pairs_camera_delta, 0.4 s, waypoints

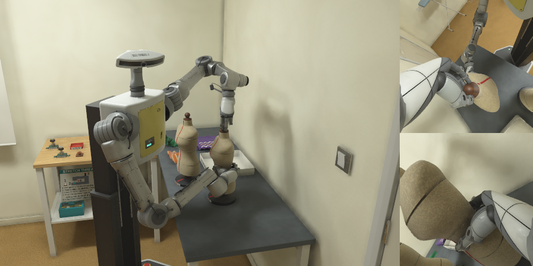R 129 179 1827, -28 -26 93, 96 -9 26, 88, tips 10 -5 134, 25 99 135, 6 100 135, -11 104 132. L 124 -39 1760, 1 76 65, 6 -65 76, 30, tips 15 -27 134, 25 -73 135, 7 -73 135, -11 -43 71. Base. Camera 985, 0 -94 -34

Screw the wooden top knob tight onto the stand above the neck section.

R: position x=-1 y=+0 z=+0 rotation rx=+0.1 ry=+0.0 rz=-0.1 grip=-15 thumb thumb_x=-2 thumb_y=+21 thumb_z=+2 index index_x=+0 index_y=-18 index_z=+0 middle middle_x=+0 middle_y=-10 middle_z=+0 ring ring_x=+0 ring_y=-2 ring_z=+0 | L: position x=+0 y=+0 z=+0 rotation rx=+0.0 ry=+0.1 rz=+0.0 grip=-7 thumb thumb_x=+0 thumb_y=-3 thumb_z=+0 index index_x=+0 index_y=+6 index_z=+0 middle middle_x=+0 middle_y=+6 middle_z=+0 ring ring_x=+0 ring_y=-1 ring_z=+0 | base forward=+0 left=+0 turn_left=+0.0
